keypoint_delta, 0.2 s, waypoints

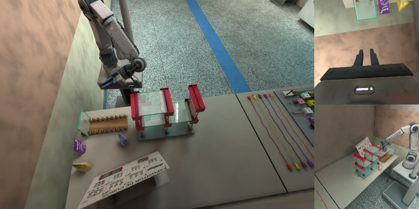R -290 598 494, -87 42 -27, 25 -9 -96, 20. Base. Camera 1825, -1 85 53, 100 1 0

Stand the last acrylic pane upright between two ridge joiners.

R385490428549566563511554565 B500500500
